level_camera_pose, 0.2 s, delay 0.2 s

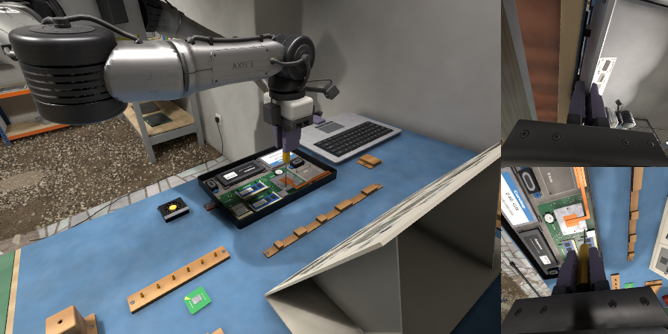R 61 267 506, 1 100 0, 52 0 -85, 16. L 219 394 877, 55 0 -83, 0 -100 0, 5. Base. Camera 406, -4 54 84, 100 7 0
R515567377501600500552500415016 L555599469555500417500400500005 B500500500

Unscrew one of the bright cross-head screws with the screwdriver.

R515567376501600500458501409000 L555598469555500417500400500000
